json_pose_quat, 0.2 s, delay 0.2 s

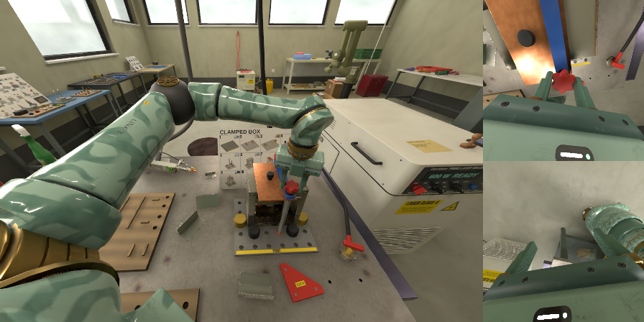R 267 -480 251, -1 0 -100, -91 42 1, 110. L 509 107 268, 1 0 -100, 23 -97 0, 40. Base. Head 33 37. Camera 149 47 612, 67 44 -60, 55 -84 0
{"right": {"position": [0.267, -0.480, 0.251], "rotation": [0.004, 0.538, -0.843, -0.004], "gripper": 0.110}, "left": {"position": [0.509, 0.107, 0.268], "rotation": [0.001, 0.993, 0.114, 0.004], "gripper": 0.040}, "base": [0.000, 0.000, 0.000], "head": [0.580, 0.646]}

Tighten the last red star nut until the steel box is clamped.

{"right": {"position": [0.267, -0.480, 0.252]}, "left": {"position": [0.508, 0.107, 0.269], "rotation": [-0.001, 0.947, -0.321, 0.000], "gripper": 0.030}}
